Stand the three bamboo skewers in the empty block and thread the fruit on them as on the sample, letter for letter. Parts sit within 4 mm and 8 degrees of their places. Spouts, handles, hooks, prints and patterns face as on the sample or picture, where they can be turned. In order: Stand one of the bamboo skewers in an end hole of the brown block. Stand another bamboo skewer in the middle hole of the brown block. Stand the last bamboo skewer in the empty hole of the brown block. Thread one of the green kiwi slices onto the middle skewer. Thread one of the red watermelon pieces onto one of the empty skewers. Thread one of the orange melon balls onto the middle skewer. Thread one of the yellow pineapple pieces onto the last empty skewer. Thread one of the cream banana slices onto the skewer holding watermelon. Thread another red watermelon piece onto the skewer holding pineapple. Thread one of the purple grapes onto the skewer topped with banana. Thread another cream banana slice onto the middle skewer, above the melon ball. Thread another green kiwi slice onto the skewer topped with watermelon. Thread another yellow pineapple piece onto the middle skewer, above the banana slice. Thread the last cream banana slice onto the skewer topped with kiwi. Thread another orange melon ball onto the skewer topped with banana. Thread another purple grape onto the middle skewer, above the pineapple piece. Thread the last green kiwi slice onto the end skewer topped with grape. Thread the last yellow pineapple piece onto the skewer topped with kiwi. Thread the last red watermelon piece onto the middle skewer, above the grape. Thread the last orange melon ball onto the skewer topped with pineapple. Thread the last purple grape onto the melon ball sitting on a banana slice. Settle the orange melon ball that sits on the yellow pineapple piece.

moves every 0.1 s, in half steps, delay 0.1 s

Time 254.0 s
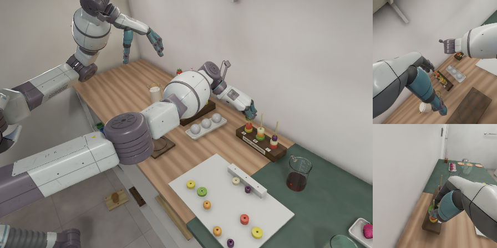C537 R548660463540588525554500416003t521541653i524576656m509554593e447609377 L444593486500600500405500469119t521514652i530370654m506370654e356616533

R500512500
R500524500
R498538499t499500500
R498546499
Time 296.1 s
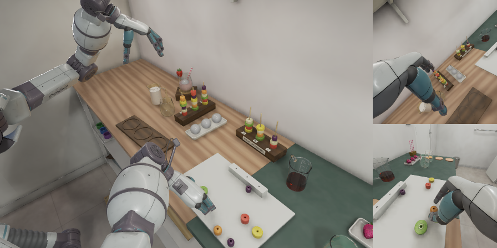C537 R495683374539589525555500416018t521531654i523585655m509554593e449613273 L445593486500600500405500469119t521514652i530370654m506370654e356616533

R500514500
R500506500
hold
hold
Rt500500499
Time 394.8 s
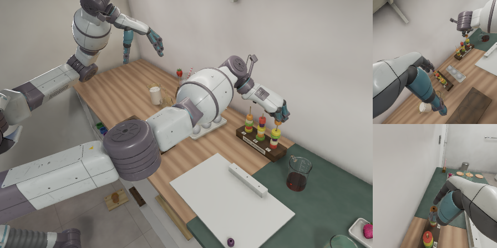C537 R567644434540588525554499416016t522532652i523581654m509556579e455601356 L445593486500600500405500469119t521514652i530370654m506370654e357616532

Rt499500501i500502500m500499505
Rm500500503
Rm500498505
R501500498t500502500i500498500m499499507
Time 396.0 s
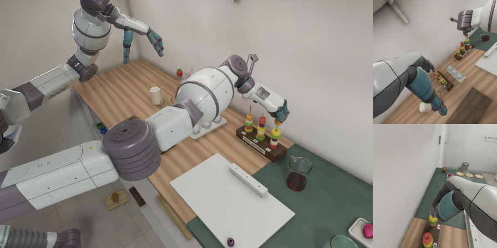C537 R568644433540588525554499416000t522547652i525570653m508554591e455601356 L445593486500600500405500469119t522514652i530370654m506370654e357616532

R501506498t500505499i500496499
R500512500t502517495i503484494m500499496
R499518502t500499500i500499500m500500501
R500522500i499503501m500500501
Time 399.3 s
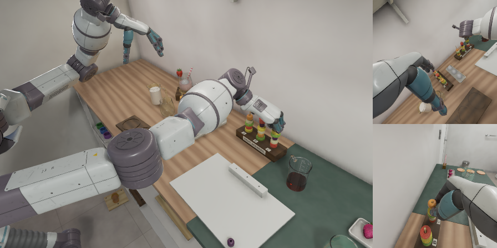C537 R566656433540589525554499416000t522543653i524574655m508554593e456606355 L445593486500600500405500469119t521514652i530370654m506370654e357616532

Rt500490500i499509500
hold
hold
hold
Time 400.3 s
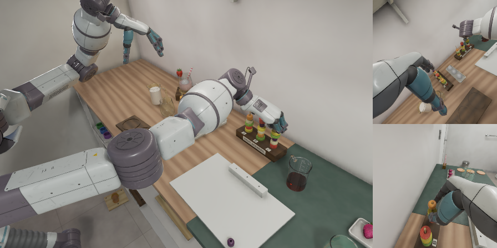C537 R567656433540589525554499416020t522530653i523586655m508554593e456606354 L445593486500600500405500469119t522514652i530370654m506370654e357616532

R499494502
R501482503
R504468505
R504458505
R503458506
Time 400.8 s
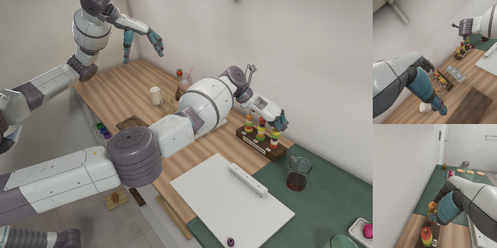C537 R567653434539589525554499416020t522530653i523586655m508554593e456605355 L445593486500600500405500469119t522514652i530370654m506370654e357616532

R504464505
R503476504
R502486501
hold
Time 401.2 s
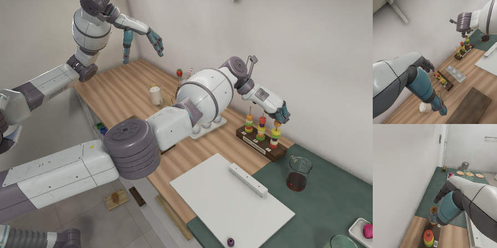C537 R568646435539589525554499416020t522530653i523586655m508554593e455601358 L445593486500600500405500469119t521514652i530370654m506370654e357616532

hold
hold
R503508499t500504500i500497500
R504512497t499507500i500493500
R504512497t500510500i501490500
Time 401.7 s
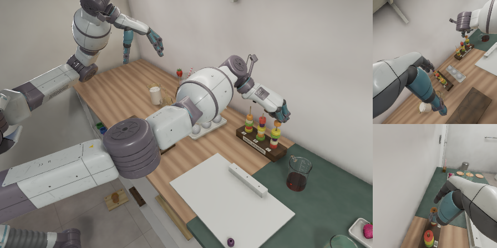C537 R568645435540589525554499416019t522530653i523586655m508554593e455601358 L445593486500600500405500469119t522514652i530370654m506370654e357616532

Rt500511500i501489500
Rt500502499i500497499
Rt501510497i502489497m500500498
Rt500501500i500498500m501500500
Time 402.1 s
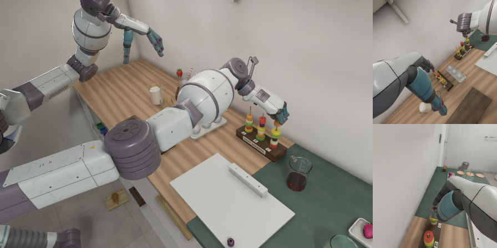C537 R568647434539589525554499416003t522541653i524575655m508554593e455602358 L445593486500600500405500469119t522514652i530370654m506370654e357616532

hold
Rt499499502i499501502m500500501
Rt500501500i500499500
R500502500t501512496i502487496m500500498
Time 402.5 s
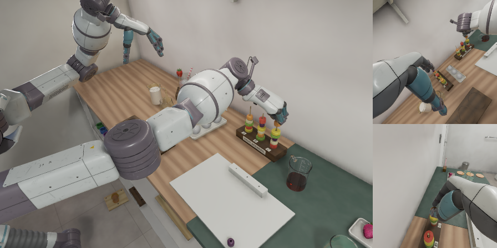C537 R568647434539589525554499416000t521543653i524572655m509554593e455602358 L445593486500600500405500469119t521514652i530370654m506370654e357616532

R500506500t500502500i500499500m500500501
R500514500m500500501
R500522500t499496501i499504501m500500501
R502528501t500499501i500503501
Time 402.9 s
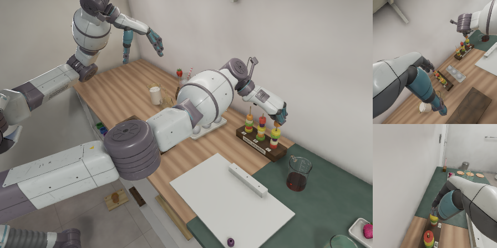C537 R568648434540588525554499416000t522546653i524569655m509554593e455602358 L444592486500600500405500469119t521514652i530370654m506370654e357616532

R503528499i500501500
R502526501
Rt497499500i499501500
hold
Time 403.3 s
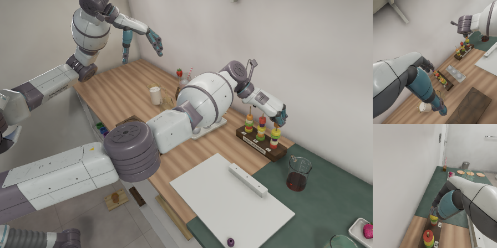C537 R568649434540588525554499416000t524546654i525571655m509554593e455603357 L444592485500600500405500469119t521514652i530370654m506370654e356616533

hold
R502532501t496500500
R501544498
R501550498
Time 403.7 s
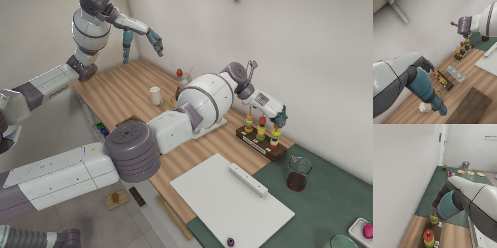C537 R568651434541588525554499416000t523545653i524571655m509554593e455604357 L444592486500600500405500469119t522514652i530370654m506370654e357616532

R504554500t495500500
R507556504t494501499
Ri500497500
Rt497505498i500495499
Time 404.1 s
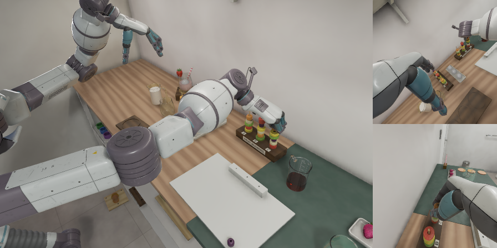C537 R568658434539589525554499416002t519542654i524574656m509554593e455607357 L445593486500600500405500469119t521514652i530370654m506370654e356616532

Rt499504499
Ri500496499
Rt501504499
R502500501t502503499
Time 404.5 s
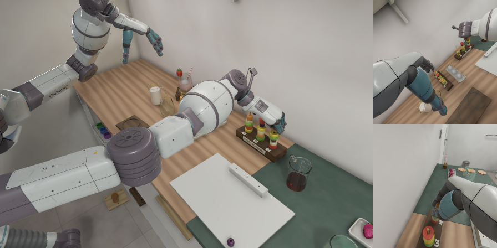C537 R568658434540588525554499416000t518545653i524571655m509554593e455608358 L444592485500600500405500469119t521514652i530370654m506370654e356616532

R502496501t502503499i500497499
R500494500t503503499
R500494500
Rt502503500
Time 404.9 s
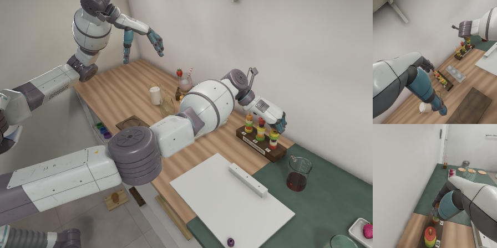C537 R569657434539589525554499416000t520545653i524570655m509554593e455607358 L445593486500600500405500469119t521514652i530370654m506370654e357616532

Ri500499500
Rt501502500
Rt501499500i500502500
Rt501494499i499507499
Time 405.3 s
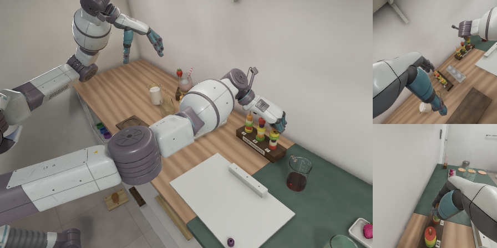C537 R569657434539589525554499416000t522546653i524571655m509554593e455607358 L445593486500600500405500469119t521514652i530370654m506370654e357616532

Rt500489500i498512499
Rt500486500i498513500
Rt499489500
Rt499495500
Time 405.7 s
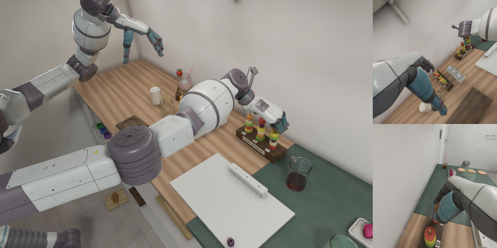C537 R569657434540589525554499416014t522534653i523583654m509554593e455607358 L445593486500600500405500469119t521514652i530370654m506370654e357616532

hold
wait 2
R502500496
R503500495
R504500493
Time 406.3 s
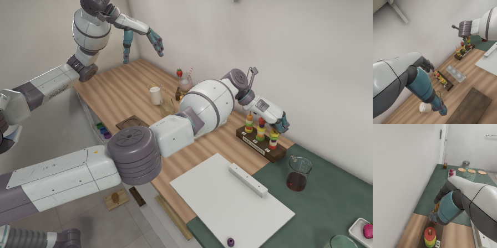C537 R569657434540589525554499416018t521531653i523585655m509554593e455607358 L445593486500600500405500469119t521514652i530370654m506370654e357616532

R503496495
R500486496
R497478496
R490474493
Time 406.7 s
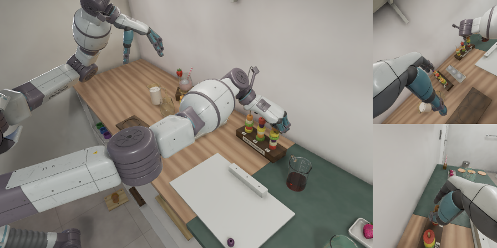C537 R569655433540589525554499416018t521531653i523585655m509554593e456606356 L445593486500600500405500469119t521514652i530370654m506370654e357616532

R485476490
R485480490
R489486492
hold
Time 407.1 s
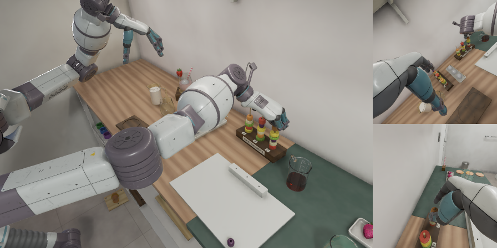C537 R566650431540588525554499416018t521531653i523585655m509554593e457603351 L445593486500600500405500469119t521514652i530370654m506370654e357616532

R497498501
hold
hold
R499496502t500503500i500497500
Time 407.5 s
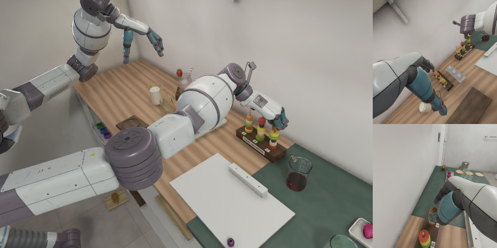C537 R566650431540588525554499416018t521531653i523585655m509554593e457603351 L445593486500600500405500469119t521514652i530370654m506370654e357616533

R498494504t500506500i501494500
R498494504t500509500i501491500
Rt500504500i500498500
Rt501506498i501493498m500500499
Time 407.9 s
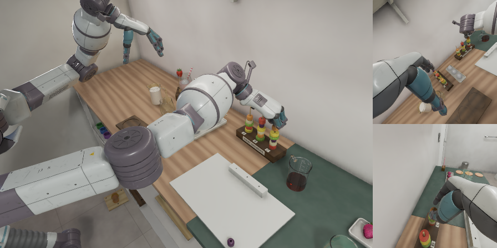C537 R566649431540589525554499416008t521538653i523578655m509554593e457602351 L445593486500600500405500469119t521514652i530370654m506370654e357616532

Rt500499500i500499500m499500500
Rt500502500i500497500
Ri500499501m500500501
R500504500t500503501i500497501
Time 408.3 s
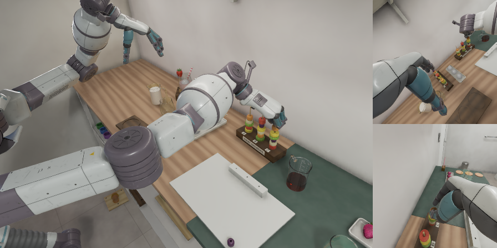C537 R566649431540589525554499416005t522540653i524576655m508554593e457602351 L445593486500600500405500469119t521514652i530370654m506370654e357616532

R500508500t500501500i500499500
R500510500t501510498i502489497m500500498
R500510500t500502500i500499500m500500499
R500510500m499500500
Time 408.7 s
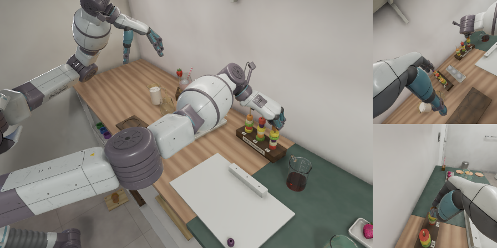C537 R566651431540588525554499416000t522545652i525569654m509554592e457603351 L445593486500600500405500469119t521514652i530370654m506370654e357616532

R501510498t499497501i499503501m500500501
R503510499t499502500i500497499m500500499
Rt499505499i501495498m501499496
Rt499503499i500497499
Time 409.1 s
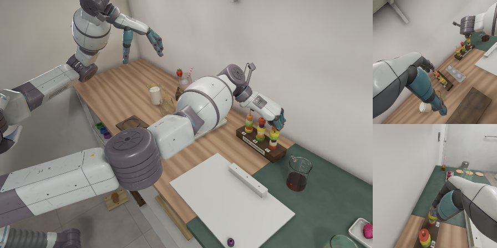C537 R566651431540588525554499416000t523545653i524571655m508554592e457604351 L444592486500600500405500469119t522514652i530370654m506370654e356616532

Rm500500496
Rt499500500i500499500m500500497
hold
R502510501t499499500i500501500m500500501
R501514503t499498500i500503500m500500503
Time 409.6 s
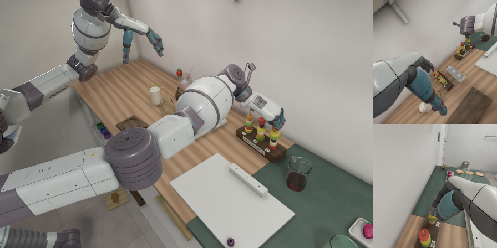C537 R566651431540588525554499416000t523545653i524570654m509554587e457604351 L444593486500600500405500469119t521514652i530370654m506370654e357616533

R501516503t499497500i500505500m500502504
R501518503t498496501i499505501m500501505
R502520501
R502520501i499503501
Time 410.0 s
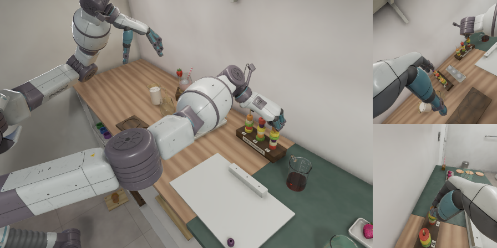C537 R566652432540588525554499416000t523543653i525573654m509555591e457604352 L444592486500600500405500469119t521514652i530370654m506370654e357616532

R504518502t498498500
hold
Rt499503499i500497500
hold
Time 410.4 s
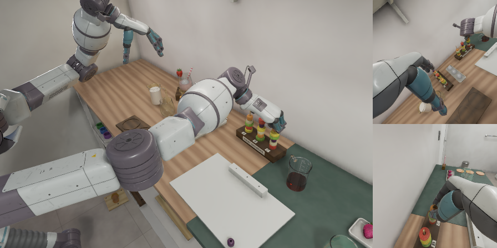C537 R566654432540588525554499416008t521538654i523578656m509555593e457605352 L445593486500600500405500469119t522514652i530370654m506370654e357616532

Rt500508498i501493498
Rt502519495i503482494m500499497
Rt503529490i505473489m500499496
Rt504532488i506470488
Rm500500496
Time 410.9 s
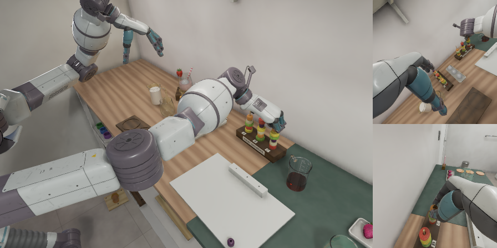C537 R566654432540588525554499416005t521539654i525576655m509554590e457605352 L444593486500600500405500469119t521514652i530370654m506370654e357616532

R499506502m500500496
R503512499t505518493i490491495m500500496
R502510501t504504499i492500500m500500496
Rt504499501i493503501m500500496
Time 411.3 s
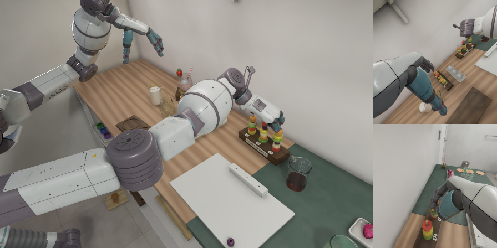C537 R566655433540588525555499416000t517560646i531557649m509554585e457605352 L445593486500600500405500469119t522514652i530370654m506370654e356616533

R501512498t508498502i498500500m500501497
R502510496t509501502i499499500
R501508498t510502501i500498500m500501500
Rt510504500i500497499
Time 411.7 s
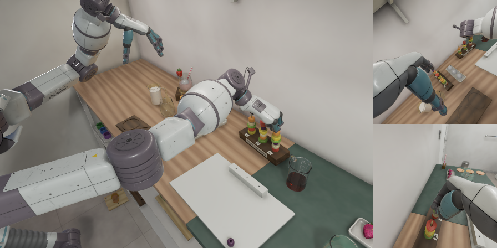C537 R566656433540589524555499416000t513558648i527558650m509555582e456606353 L445593486500600500405500469119t521514652i530370654m506370654e357616533

Rt510506499i500495498
R500500500500500500500t511507499i501494498
Rt510508498i501493497
Rt511509498i502492497m500500499
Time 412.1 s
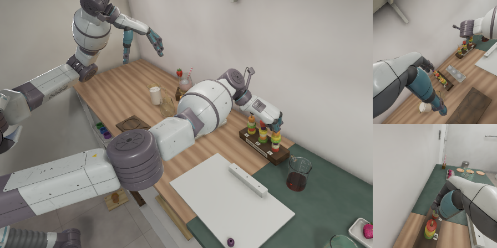C537 R565656433539589524555499416000t512558648i527558651m509555582e456606353 L445593486500600500405500469119t521514652i530370654m506370654e357616532

R501500498t511510497i502491496
Rt511511497i502490495
Ri500490495m500500498
R499500497t508503499i499497498m500500497
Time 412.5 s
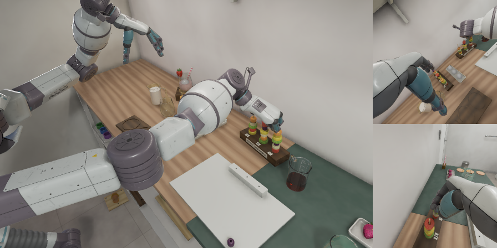C537 R566656433539589524555499416000t515560648i530557651m509555582e456606353 L445593486500600500405500469119t522514652i530370654m506370654e357616532

R499502497t506496502i498504502m500500497
R500504496t507490503i499511504m500501497
R502504496503500499500i499511504m500501500
R502506496t506491503m500499503
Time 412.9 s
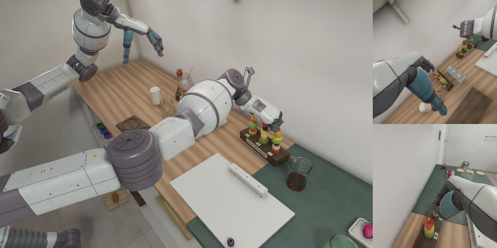C537 R565656433540589524555498416000t513557648i528558651m509556578e457606353 L444593486500600500405500469119t521514652i530370654m506370654e356616533

Ri500510504m500499505
R500508496t506492503i500511504m500499505
hold
Rt505493502m500500502
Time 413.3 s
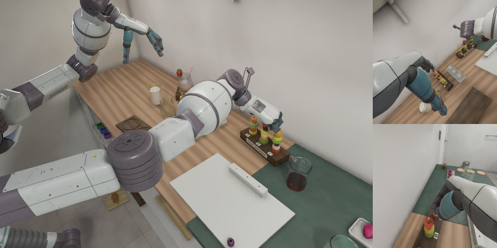C537 R565656433540588525555499416000t514553649i528560652m509555583e457606352 L444593486500600500405500469119t521514652i530370654m506370654e356616533

Ri500507503
Rt502505498i502498499m500499502
Rt503517494i503486494m500499500
Rt504525490i503478488m500500498
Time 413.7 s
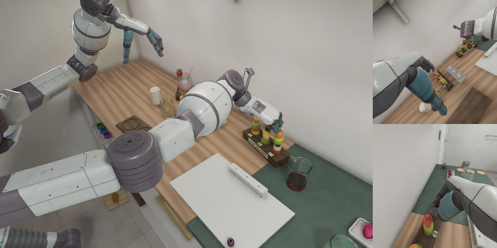C537 R565657432540588525555499416000t518550650i529563654m509554585e457606352 L445593486500600500405500469119t521514652i530370654m506370654e357616532

Rt503517494i500486493m500500496
Rt503507498i499494498m500500496
Rt506499501i503501501m500500496
Rt503488504i496512505m500500496
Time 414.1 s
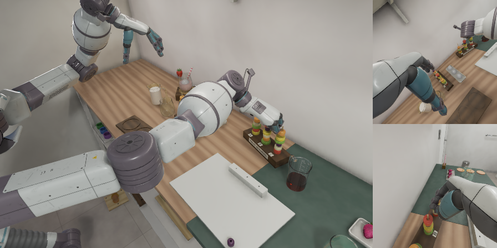C537 R566657432540588525555499416000t516559647i532558652m509554581e457606351 L445593486500600500405500469119t521514652i530370654m506370654e357616532

Rt502484504i497512504m500501501
Rt503489504i499508504m500500514
Rt501495502i499500501
Rt501499501
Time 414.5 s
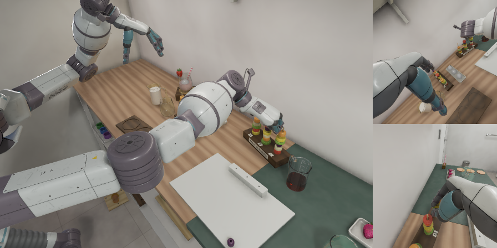C537 R565657432540588525555499416000t518545652i528570656m509554587e457606351 L445593486500600500405500469119t521514652i530370654m506370654e357616532

Rt502501500i499497499
Rt502502500i499498499
Rt502502501i499500500
Ri498502501
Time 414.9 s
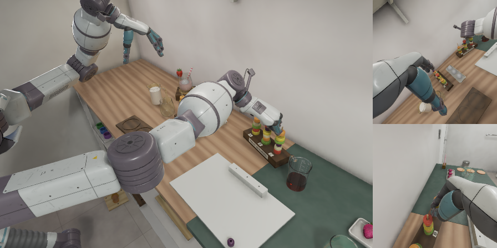C537 R566657432540588525555499416000t520546652i527562655m509555593e457606351 L445593486500600500405500469119t522514652i530370654m506370654e357616532

R496494500t501502501
R488486501t501504500
R487480500t501505500
R489474499t502506498i501493498m500500499
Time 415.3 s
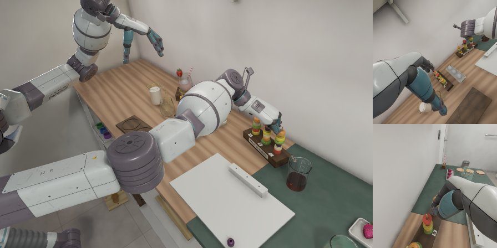C537 R564655432540588525555499416000t520548653i525566655m509555593e457605350 L445593486500600500405500469119t522514652i530370654m506370654e357616532

R491466495t503516494i503481493m500500496
R490458497t503517493i503480492m500499496
R493460496t501510496i501489496m500500496
R494466499t500501499i499498499m500500496
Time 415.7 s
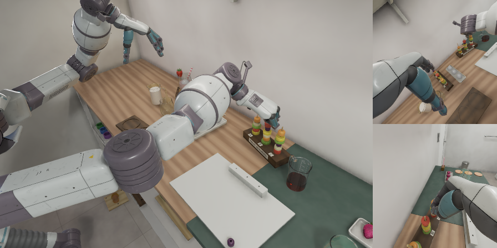C537 R562648432540588525555499416000t521550653i527563655m509554590e457602348 L445593486500600500405500469119t521514652i530370654m506370654e357616532

R496482498t500500499i500499500m500500496
Rm500500496
Rm500500497
R502500501m500500499
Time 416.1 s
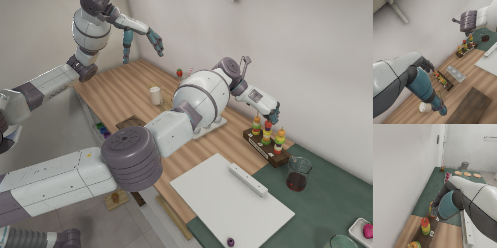C537 R562644431540588525555499416000t520548652i526564655m509554585e457599347 L445593486500600500405500469119t522514652i530370654m506370654e357616533

Ri501499500
R505500496500494500500t501498500i500504501m500500503
R509500491500484500500t501490501i499513501m500500506
R518500482499474502500t501487501i498516501m500500508
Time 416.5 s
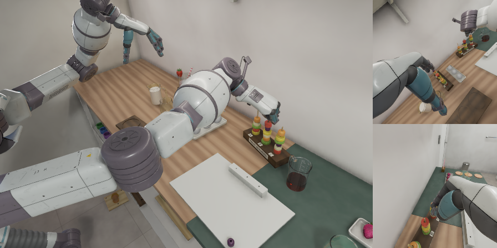C537 R562644431539588526557499418000t520547652i527565655m509554586e457599347 L445593486500600500405500469119t521514652i530370654m506370654e357616532

R524500481499466502500i497515499
R525500479500462500500t500494500
R525500479502462501500
R524500481502464501500
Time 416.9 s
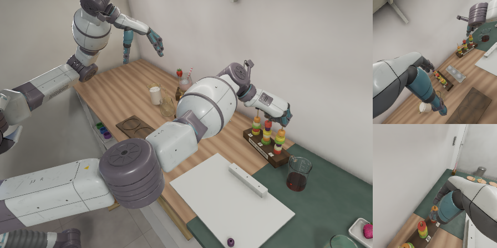C537 R566645428531589533575499433013t521535653i524581655m509554592e459600337 L445593486500600500405500469119t521514652i530370654m506370654e357616532

R523504483502466501500i499500500
R515514490501476498500
R508520493501486498500
R503526499t501501500
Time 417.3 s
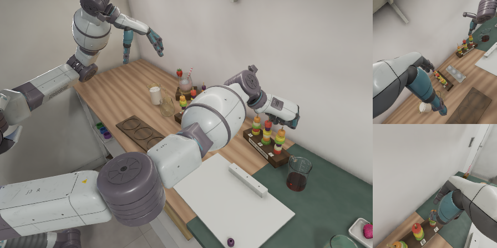C537 R570646425524589539586499449014t521534653i523582655m509554593e460602328 L445593485500600500405500469119t522514652i530370654m506370654e356616533

R501524498
R499516502
R500506500
hold
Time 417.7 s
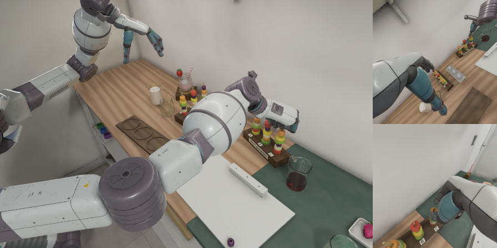C537 R570650425523589540587499451013t522535653i523582655m509554593e460604326 L445593486500600500405500469119t522514652i530370654m506370654e357616533

hold
R500502500t500501500i501497500
R500504500t500504500i501494500
hold
Ri500494500
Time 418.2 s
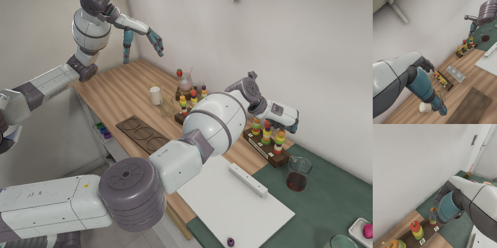C537 R570651425523589540587499451009t522537653i524578655m509554593e460604326 L445593486500600500405500469119t521514652i530370654m506370654e357616532

Rt499503500i500496500
R500500500t499503500i500497500
R500504500
R500508500t500499500i500499500
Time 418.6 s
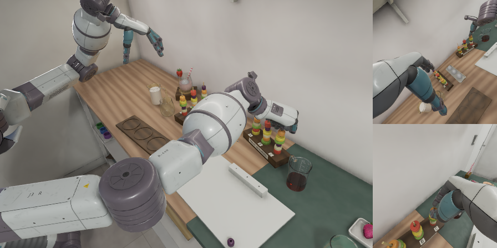C537 R570651425523589540587499451003t521541653i524573655m509554593e460604326 L445593486500600500405500469119t521514652i530370654m506370654e357616532

R500512500t501504499i501494498m500500499
R500514500t500500501i500499500m500500501
R500512500t501500500i500499500
R500512500t500503499i500496499m500500499
